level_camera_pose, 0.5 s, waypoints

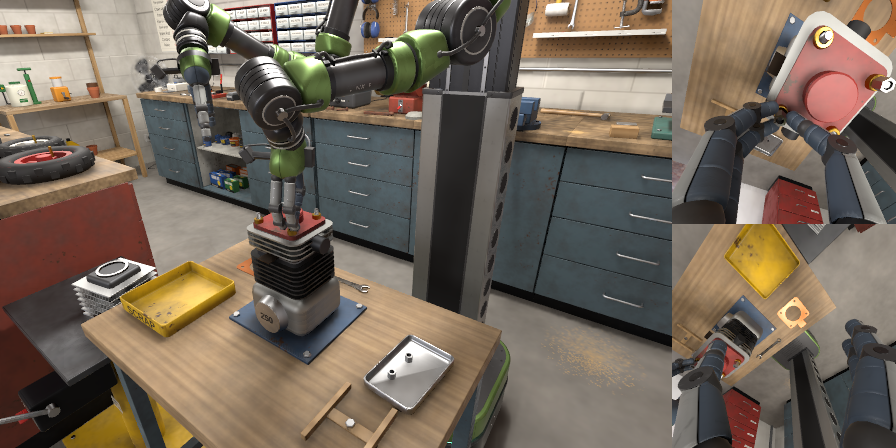R -283 164 834, 0 100 0, -28 0 96, 126, tips 0 -75 146, 12 74 147, -12 74 147. L -90 292 627, -5 100 1, 25 0 97, 6, tips 0 10 146, 12 -14 146, -12 -11 147. Base. Camera 549, -2 44 90, 100 4 0
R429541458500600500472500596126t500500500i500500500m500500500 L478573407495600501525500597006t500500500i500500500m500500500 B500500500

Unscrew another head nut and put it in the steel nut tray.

R430541458500600500472500596126 L477573407497600498454500589000t500493496i500505498m500507496
